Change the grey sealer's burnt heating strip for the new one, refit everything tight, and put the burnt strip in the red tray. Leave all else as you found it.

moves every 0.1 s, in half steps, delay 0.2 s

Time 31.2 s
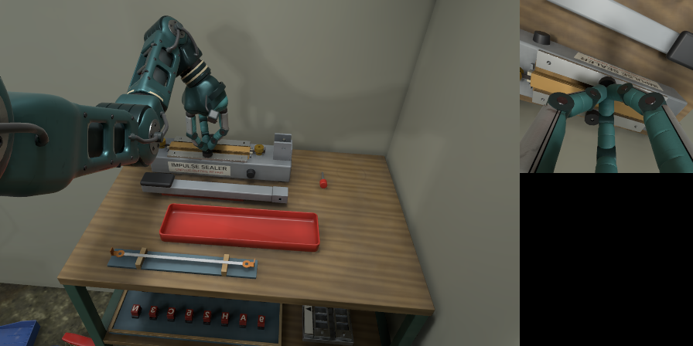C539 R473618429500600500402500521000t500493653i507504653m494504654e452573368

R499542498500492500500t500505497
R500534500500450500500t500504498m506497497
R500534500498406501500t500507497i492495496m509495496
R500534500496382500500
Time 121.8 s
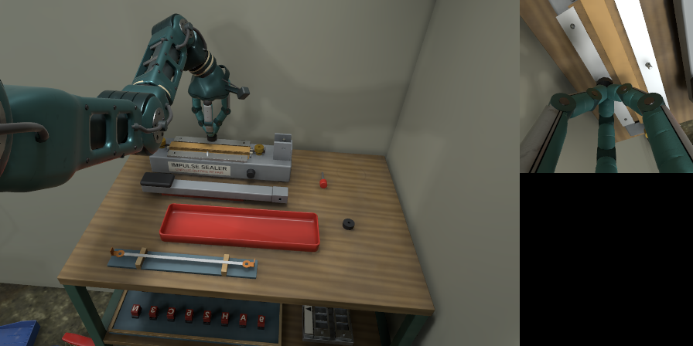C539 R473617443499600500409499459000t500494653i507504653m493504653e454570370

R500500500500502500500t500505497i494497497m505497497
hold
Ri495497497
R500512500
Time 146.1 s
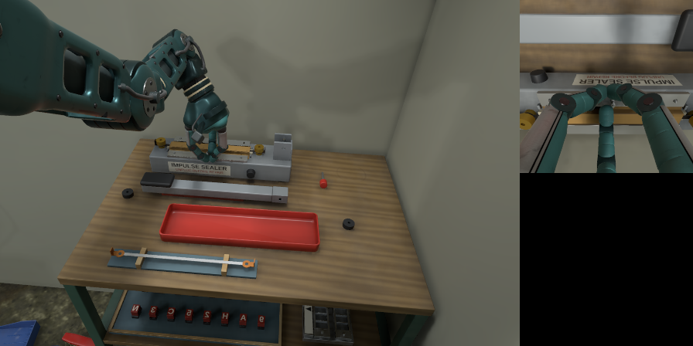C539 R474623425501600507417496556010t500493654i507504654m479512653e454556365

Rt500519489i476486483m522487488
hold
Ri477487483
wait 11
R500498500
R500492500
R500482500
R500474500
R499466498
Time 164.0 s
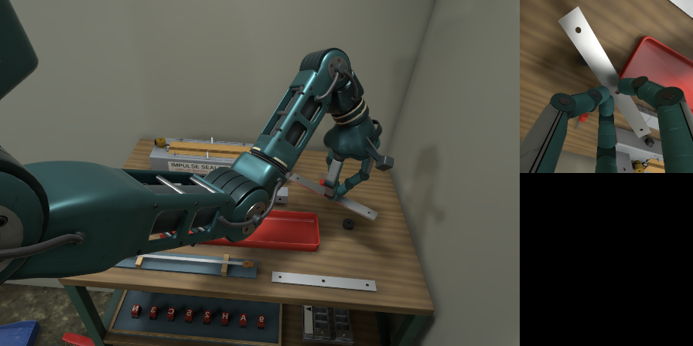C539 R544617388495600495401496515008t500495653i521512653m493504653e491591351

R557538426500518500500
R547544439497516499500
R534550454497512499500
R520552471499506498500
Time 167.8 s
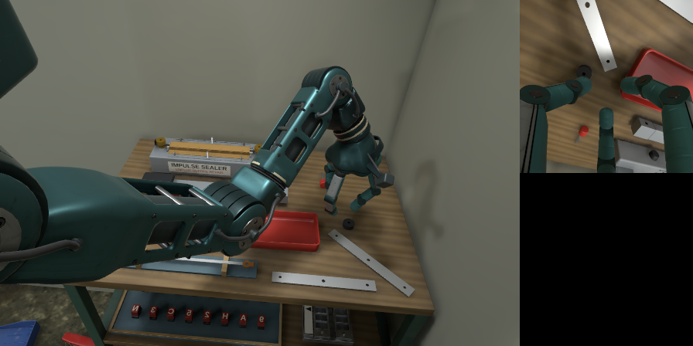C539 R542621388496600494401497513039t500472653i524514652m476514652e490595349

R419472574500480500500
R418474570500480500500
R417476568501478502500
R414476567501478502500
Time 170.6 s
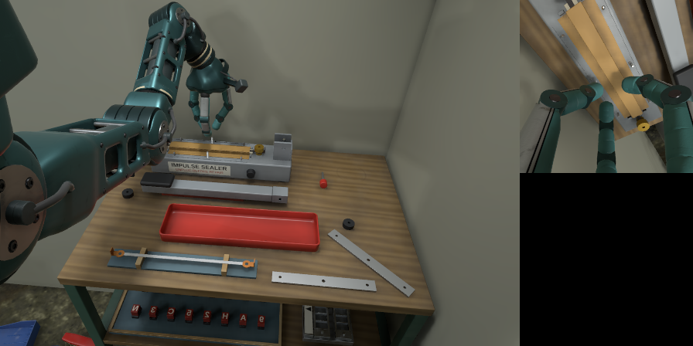C539 R473612440499600493410496456023t500488653i525514652m484509654e453578374

hold
hold
R500516500
R499532498
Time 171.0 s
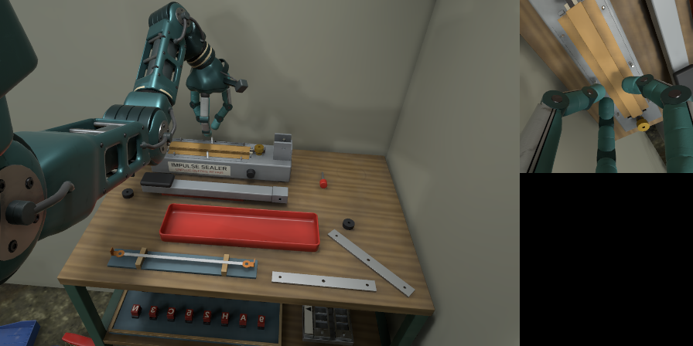C539 R473612440499600493410496456017t500490652i525514652m490506653e453578374

R499542498
R499540498
R499532498
R501524497
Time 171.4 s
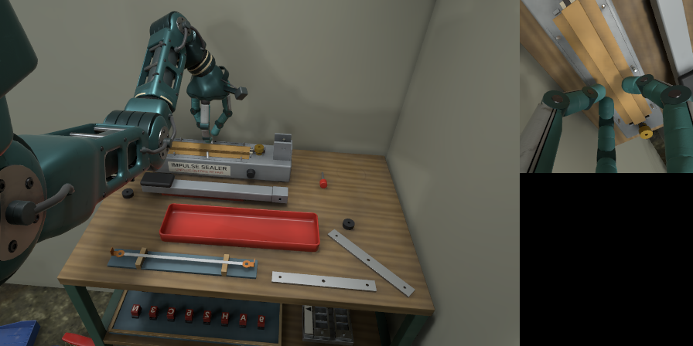C539 R473618440499600493410496457017t500490652i525514652m491505653e453580373

hold
R500504500
hold
hold
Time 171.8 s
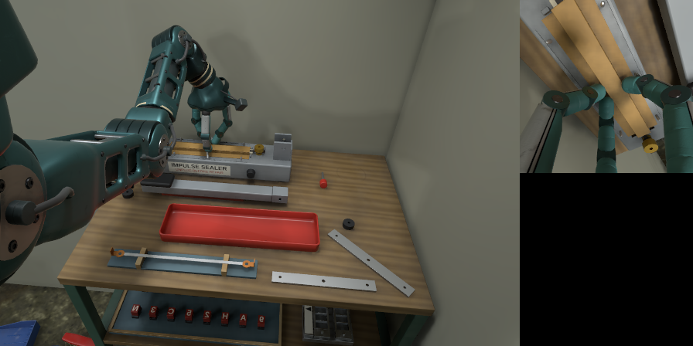C539 R473623439499600493410496456017t500490652i525514652m491505653e453583372

Rt500503500i498499500m503499500
Rt500505500i496498500m504497500
Rt500505500
Ri499499500m504498500
Rt500507496i492495497m509495495
Rt500509495i490494496m512493493
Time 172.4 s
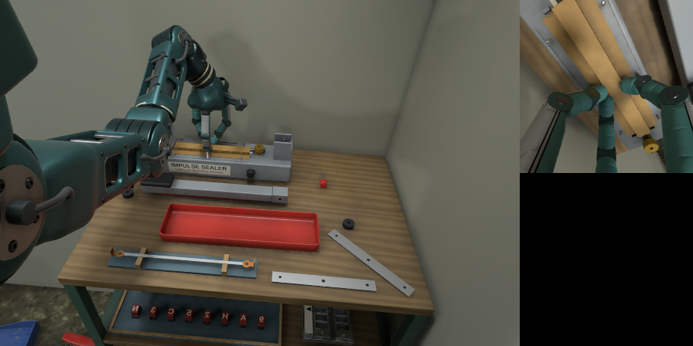C539 R473623439499600493410496456012t500492653i523513653m492504653e453582372

Rt500510495i489494496m512493492
Rt500510495i489494496m513492492
Rt500511495i488493495m514492491
Rt500511494i487493494m515491490
Rt500512493i486492493m517490489
Rt500513493i485491493m518490488
Rt500513492i484491492m519489487
Rt500513493i485491493m518490488
Rt500512493i486492493m517490489
Ri485491493m518490488
Rt500514491i483490491m519489486
Rt500516491i481489490m521488485
Rt500514492i483490491m519489486
Rt500512493i485491493m517490488
Rt500514492i483490491m519489486
Rt500516490i480488489m522487484
R500496500
R500488500
R500480500t500514492i483490491m519489486
R502472499t500511494i486492493m516491489
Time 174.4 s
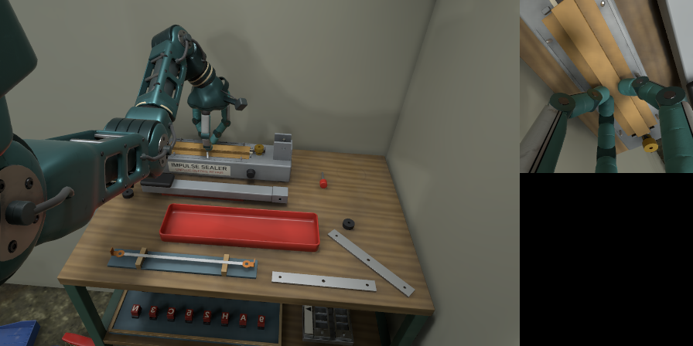C539 R473623439499600493410496457008t500495652i521512652m494504653e453582372

R502466499
R504458500
R515452495
R533450490
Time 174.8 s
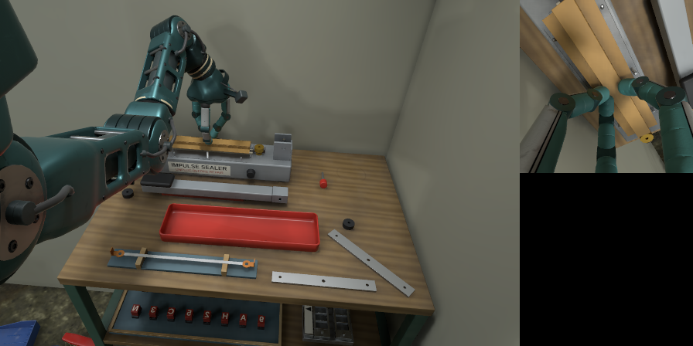C539 R474617439499600493410496456008t500495652i521512652m493504653e453581373

R559454480
R583460474
R597470467
R603478465
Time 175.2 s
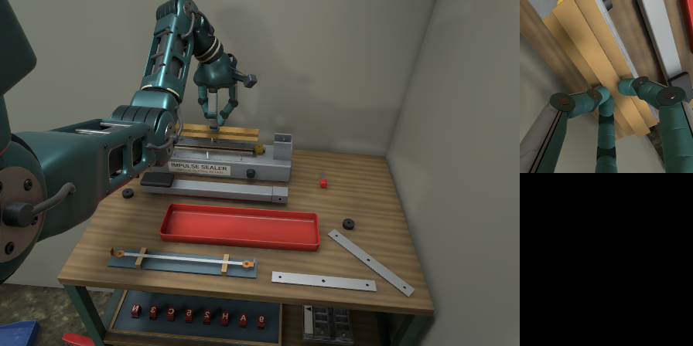C539 R480607437499600494410497456008t500495652i521512652m493504653e457578374

R601486461
R600492459
R599500457
R597508458
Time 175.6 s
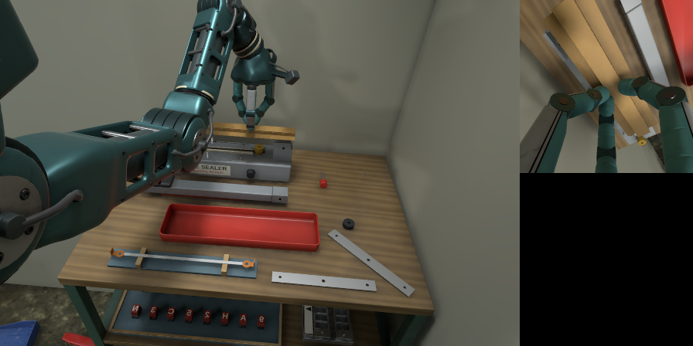C539 R501602429499600493410496456008t500495652i521512652m493504653e469578371

R592524456
R588538456499502498500
R583548456
R583550456
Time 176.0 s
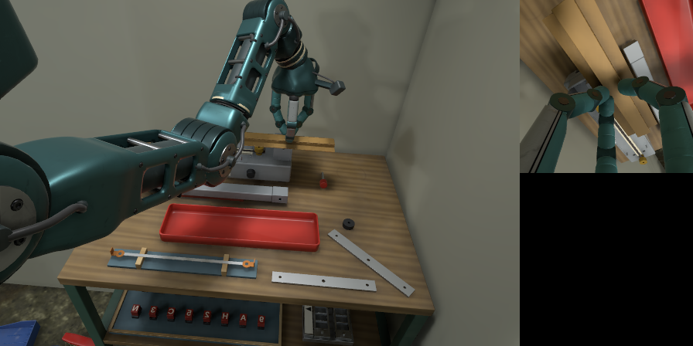C539 R521604420499600493410496456008t500495652i521512652m493504653e481580366

R581556455
R573556458
R557560466
R538558476
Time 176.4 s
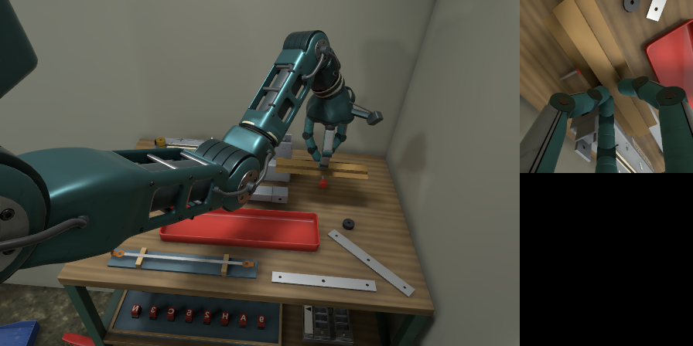C539 R539615411499600493410496457008t500495652i521512652m493504653e489585358

R520554486
R510546493
R505540498
R502536499
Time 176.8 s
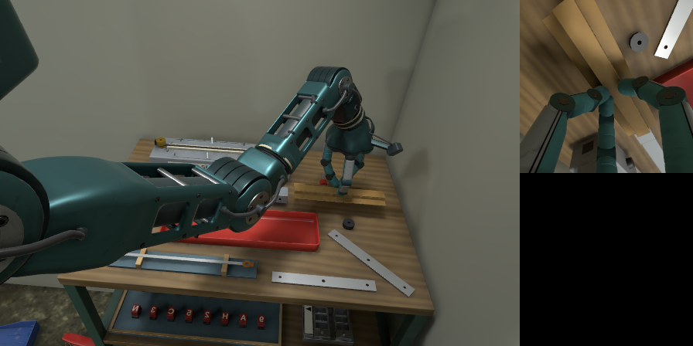C539 R548627405499600493410496457008t500495652i521512652m493504653e492588353

R500530500
R498526501
R498516501
hold
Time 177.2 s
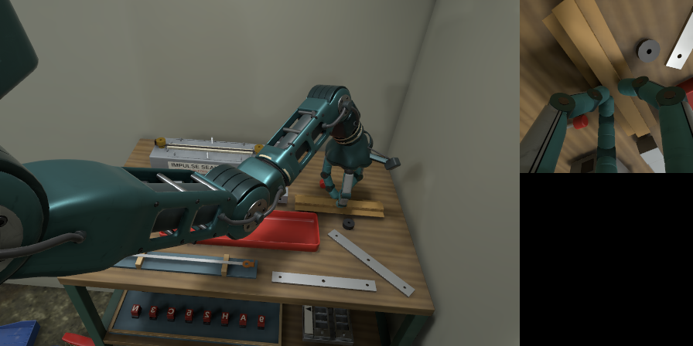C539 R548635405500600493410497457008t500495652i521512652m493504653e492590351

Rt500512493i485491492m517490488
Ri486492493m516490489
Rt500495500i506503500m498501499
Ri505503499
hold
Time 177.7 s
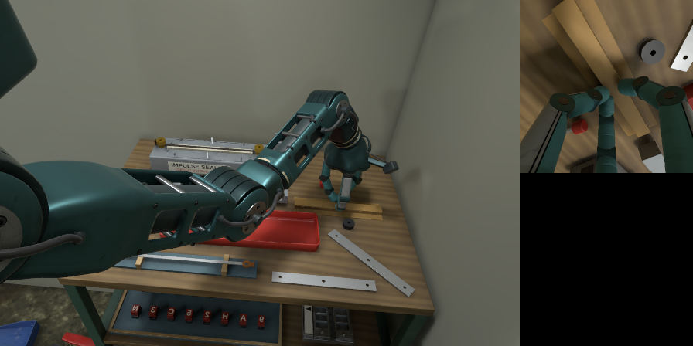C539 R548636405500600493410497457008t500495652i521512652m493504653e491591351

Ri505503500
Ri502501501
hold
hold
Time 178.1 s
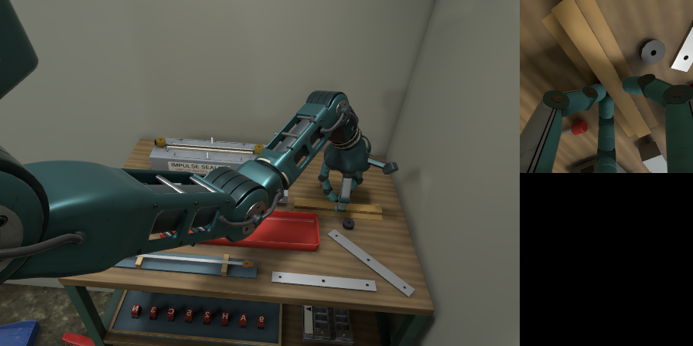C539 R548637405500600493410497457017t500490652i526515651m492505652e491591351

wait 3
R500494500
R500482500e502482499
R500464500e502464499
R500452500e502454499
R499446498e503454501
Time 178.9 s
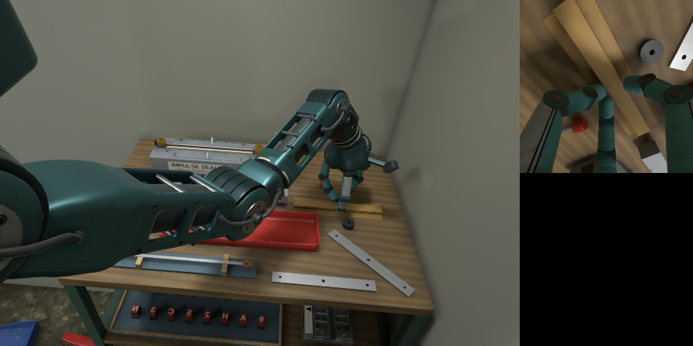C539 R548635405500600493410497457017t500490652i527515652m492505652e492590351

R499450498e503454501
R500458500e502456499
R500474500e499460498
R500488500e499480498
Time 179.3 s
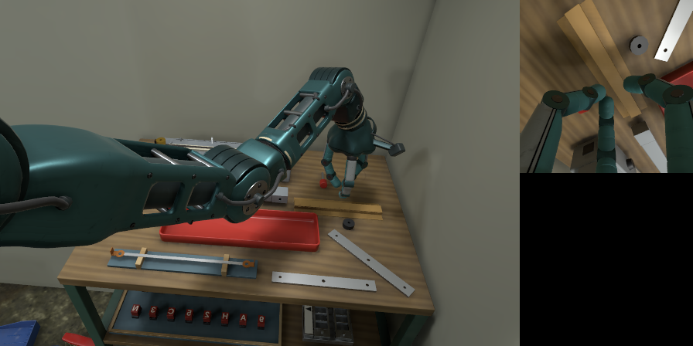C539 R548624405500600493410497457017t500490652i527515652m492505652e492580351

hold
hold
hold
hold
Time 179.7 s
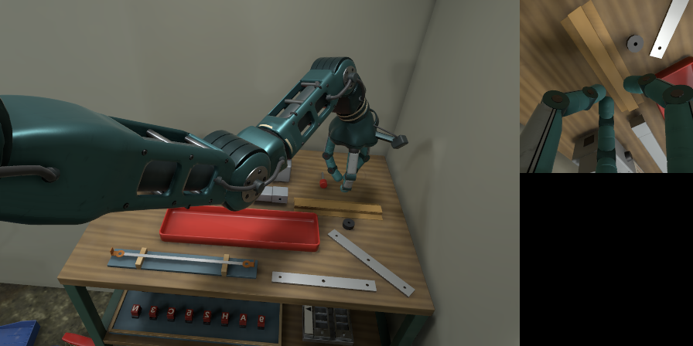C539 R548621405500600493410497457017t500490652i527515652m492505652e491575351

R478488510500502500500t500490500i490494500m491505500
R455476522500504500500t500485500i495497500m486508500
R432466535502508499500t500484500i499499500m485508500
R417460540503510501500
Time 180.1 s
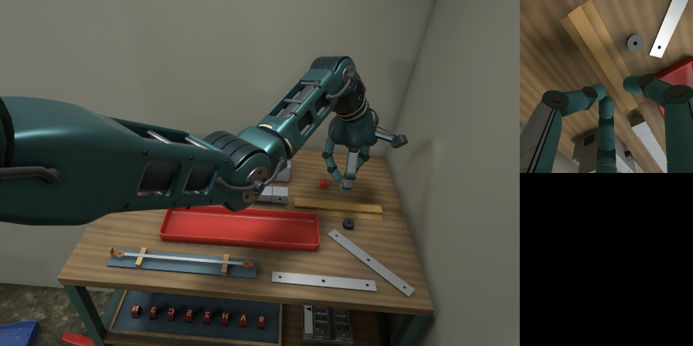C539 R547620405500600493409497458018t500488652i525515652m490506652e491576351

R409456541501510502500
R407456542500510500500
R404460541502510499500
R402468540502510499500
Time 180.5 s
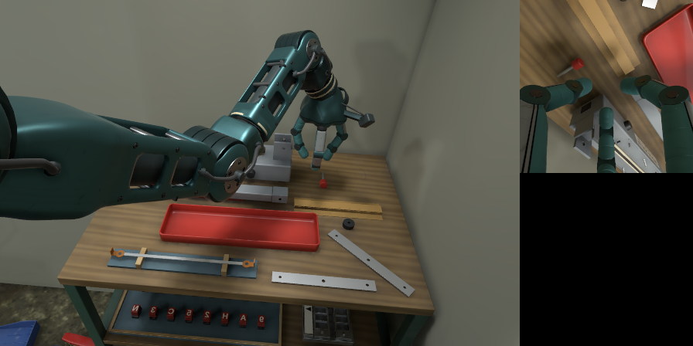C539 R531612413499600494407497463038t500472652i524514652m476514652e483576357

R398480537501512502500
R396488536501512502500
R395496534502512499500
R394502532502510499500
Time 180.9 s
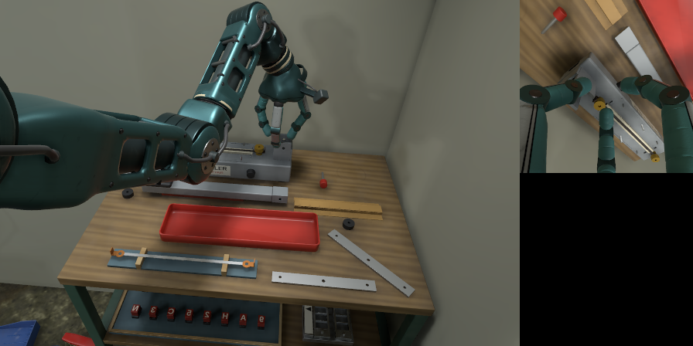C539 R510606422499600496404498471039t500472652i524514652m476514652e472574363

R395506530503510501500
R394508528501512502500
R395510525500512500500
R392512522502510499500
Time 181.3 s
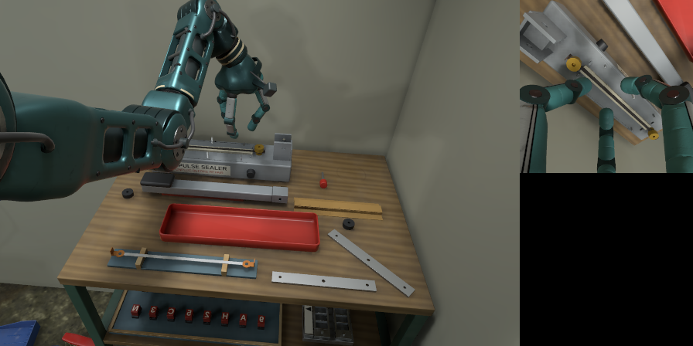C539 R488606429499600498402499479039t500472652i524514652m476514652e460574367

R393514520502510499500
R394516519503512501500
R398516517503512501500
R403516513503510501500
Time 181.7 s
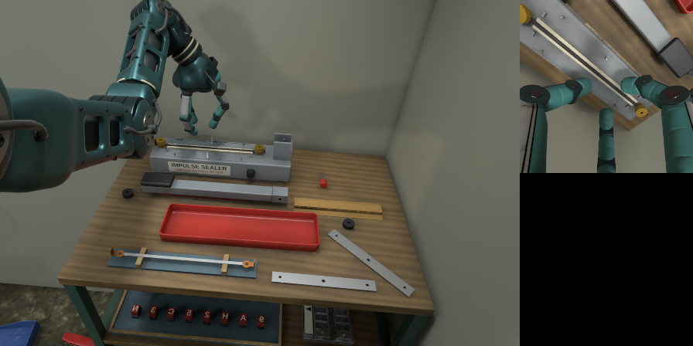C539 R466608434500600498401500487039t500472652i524514652m476514652e448571370

R425514510500508500500
R450510507
R476504504501502502500
hold
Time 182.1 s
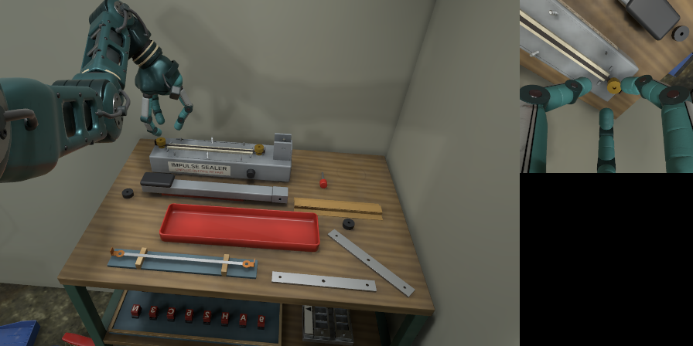C539 R446612437500600500400500494039t500472652i524514652m476514652e437566372

hold
R502500499500500500500
Rt500502500i498499500m502499500
R500504500t500504500i496498500m503498500
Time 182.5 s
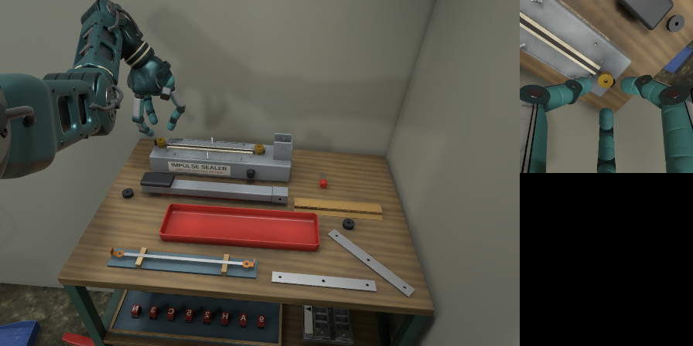C539 R443612438499600500400499495039t500472652i524514652m476514652e436564373

R500506500t500504500i496498500
R500508500t500504500i496497500m503498500
R500506500t500504500i496497500m504498500
R500506500t500504500i496497500
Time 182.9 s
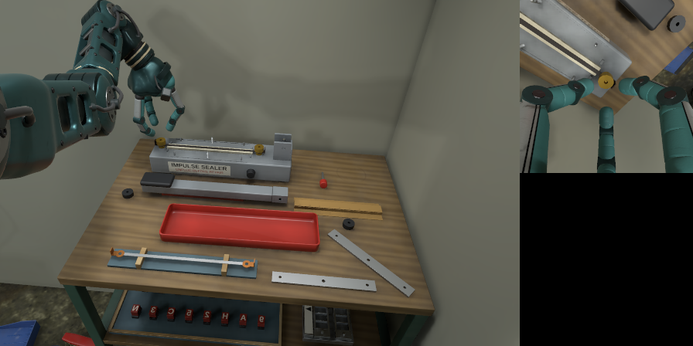C539 R443613438500600500400500495033t500475652i521512653m478513652e436564373

R500508500t500504500i496497500m504498500
R500508500t500504500i495497500m504498500
R500506500t500504500i495497500
R500506500t500504500i495497500m504498500
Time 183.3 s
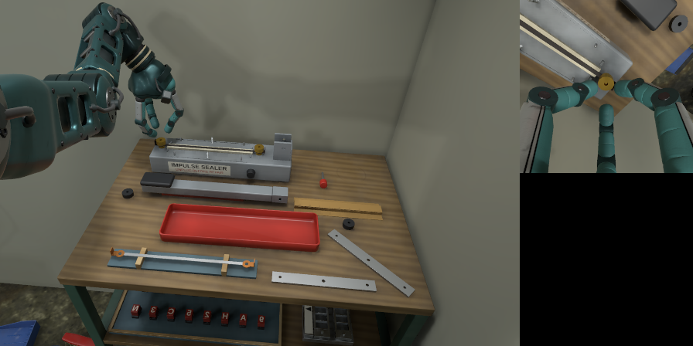C539 R443614438500600500400500495023t500480652i516509653m482511652e436565373

R500506500t500504500i495497499m504498500
R500506500499502498500t500504500i495497499m504498500
R500504500t500504500i495497500m504498500
R500504500t500504500m504498500
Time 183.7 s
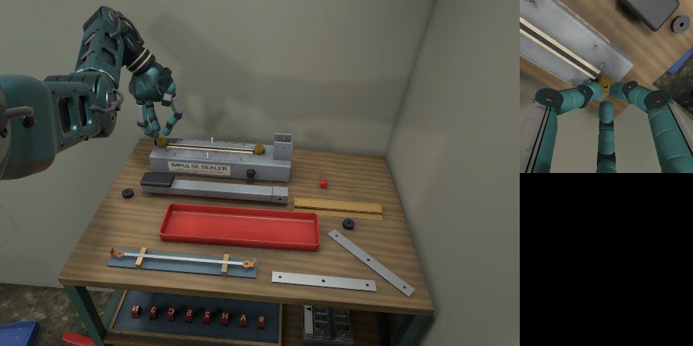C539 R443616438500600500400500495012t500485652i511506653m486508652e436565372

R500504500t500504500i496498500m504498500
R500504500t500504500m504498500
R500504500t500505500m504498500
R500504500t500505500m505497500
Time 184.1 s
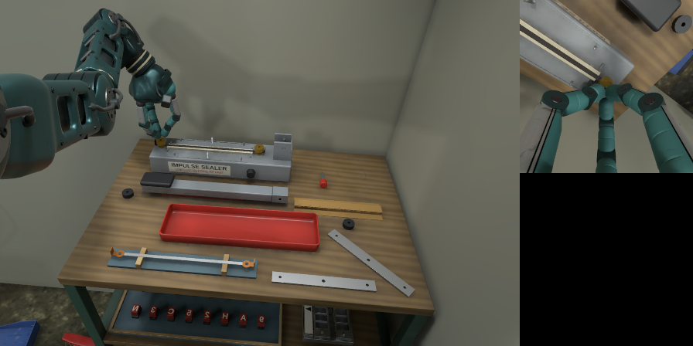C539 R443617438500600500400500496003t500490652i506504653m490506652e436564373

R500508500t500502499i496498498m503499499
R500524500t500505497i493496496m506497496
R500540500500494500500t500506497m506496496
R500534500500458500500i492496497
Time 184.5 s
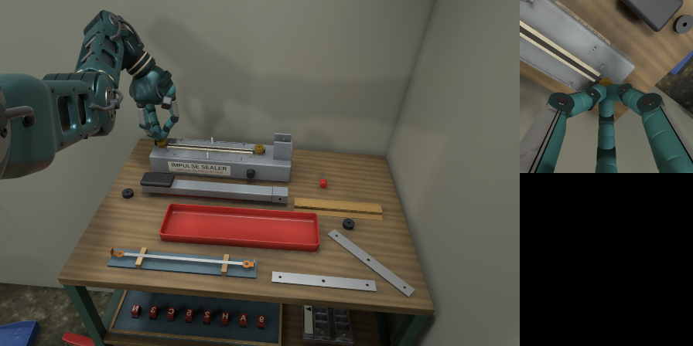C539 R443618438500600500400500496000t500492654i507504654m492504654e436564373

R500534500498416501500t500507497i490495496m508495496
R500534500496390502500
R500536500497382499500
R500536500497376499500
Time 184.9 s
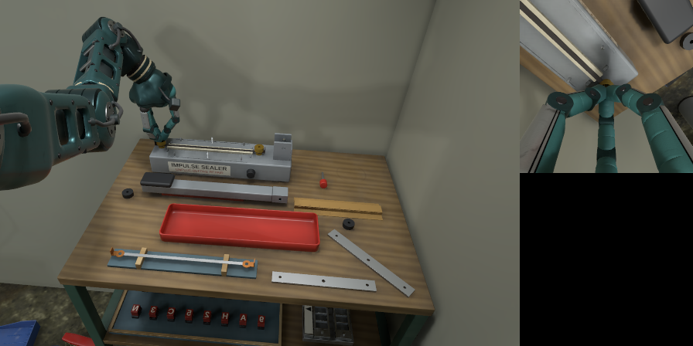C539 R443619438500600501405501468000t500492653i505503653m493504653e436571369

R502534499497378499500
R502518499497410499500
R502496499498460501500
R500488500498524501500i491495495
